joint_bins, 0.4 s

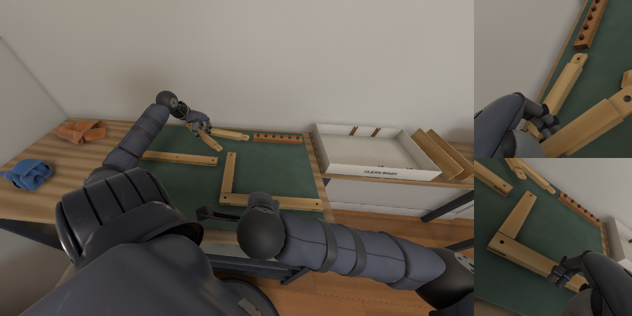R joints 68 -9 -90 121 35 -105 89, 278 162 101, -1 0 -100, 86 50 -1, 57, tips 15 10 124, 24 82 126, 7 82 125, -10 40 66, -22 39 59. L joints -13 55 37 95 67 -75 -18, 427 587 72, 0 1 -100, -100 3 0, 23, tips 15 -26 124, 24 -65 126, 7 -65 125, -10 -42 56, -22 -42 51. Torso joints 649. Base. Camera 107 56 560, 49 48 -73, 70 -71 0

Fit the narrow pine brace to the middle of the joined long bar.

128 128 128 128 128 128 128 151 128 128 128 128 128 128 128 128 128 128 128 128 128 128 128 148 132 87 153 139 127 126 20 128 128 128 128 128 128 128 128 128 128 128 128 128 128 128 128 128 128 128
